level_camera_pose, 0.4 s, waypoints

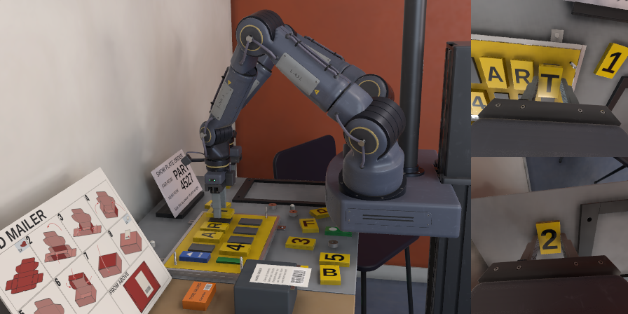R -55 598 1753, 0 100 0, 97 0 -25, 43. L -64 565 1409, 0 100 0, 23 0 97, 43. Base. Camera 1413, -1 28 96, 100 4 0
R486649688500600500597500475043 L484641602500600500523500597043 B500500500

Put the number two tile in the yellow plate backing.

R486650688500600500597500475033 L484642603500600500524500597033
